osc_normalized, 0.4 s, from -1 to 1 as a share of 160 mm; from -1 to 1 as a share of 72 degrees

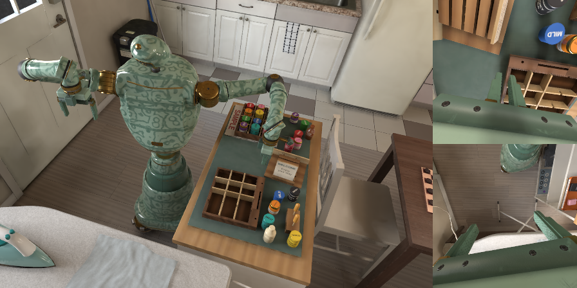R 331 -245 337, 0 0 -100, 0 100 0, 110. L 276 535 142, 1 -1 -100, 98 -20 1, 14. Base. Camera 1227 354 1149, -71 -3 -70, -11 99 6

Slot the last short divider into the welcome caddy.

[0.000, 0.000, 0.000, 0.000, 0.000, 0.000, -1.00, -0.446, 0.435, 0.016, -0.003, -0.007, -0.027, 0.74, 0.000, 0.000, 0.000]
